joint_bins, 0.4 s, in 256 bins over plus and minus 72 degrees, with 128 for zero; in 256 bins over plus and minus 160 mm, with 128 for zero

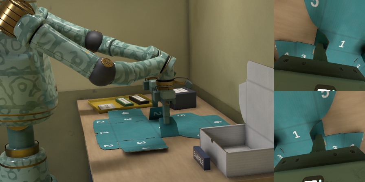R joints 55 14 -56 62 83 -110 72, 536 -135 910, 0 1 -100, 0 -100 -1, 0. L joints 66 7 -77 54 93 -97 75, 539 69 911, 0 0 -100, 0 -100 0, 0. Torso joints 434. Base. Camera 160 -1712 1377, 17 96 -21, 98 -18 -5

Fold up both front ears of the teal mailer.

120 150 132 154 138 121 133 0 127 154 126 162 133 125 137 0 128 128 128 128
